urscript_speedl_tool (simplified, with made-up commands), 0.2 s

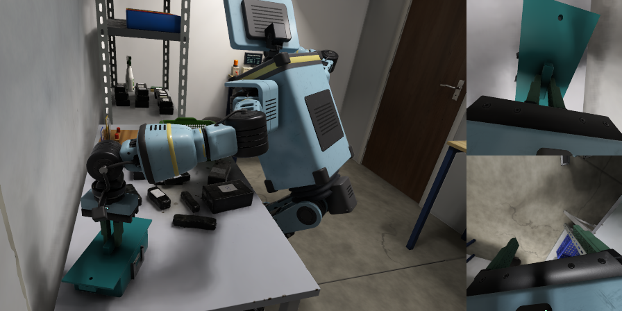R 212 367 1722, 0 100 0, -59 0 -81, 110. L -231 511 578, 0 100 0, -100 0 10, 15. Base. Camera 1343, 4 41 91, 99 -11 0

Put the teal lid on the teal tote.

right: speedl(in_tool([0.000, 0.000, 0.000, 0.00, 0.00, 0.00]), a=5)
right: rq_move(0)
left: speedl(in_tool([0.000, -0.001, 0.003, 0.00, 0.00, 0.00]), a=5)
left: rq_move(255)
set_base([0.000, 0.000, 0.00])
